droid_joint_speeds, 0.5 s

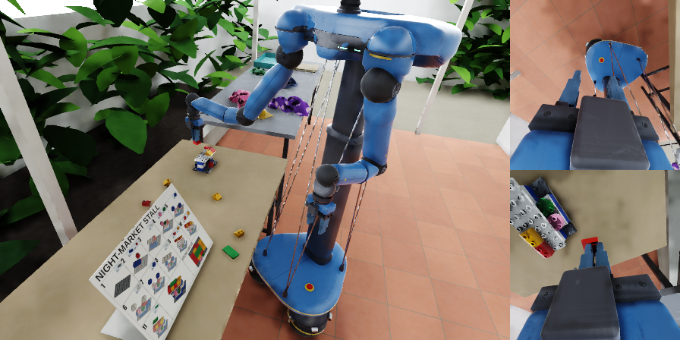R joints 62 25 74 0 -99 -84, 315 -666 116, 0 0 -100, 36 -93 0, 9. L joints 4 -27 136 0 -109 -4, 261 229 145, 0 0 -100, 0 -100 0, 50. Torso joints 715. Base. Camera 929 722 898, -50 -67 -55, -82 58 5

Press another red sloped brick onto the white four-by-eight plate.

[-0.22, -0.38, 0.70, 0.02, -0.32, -0.13, 1.00, -0.01, 0.00, 0.00, 0.00, 0.00, 0.01, 0.47, 0.000, 0.000, 0.000, 0.000]
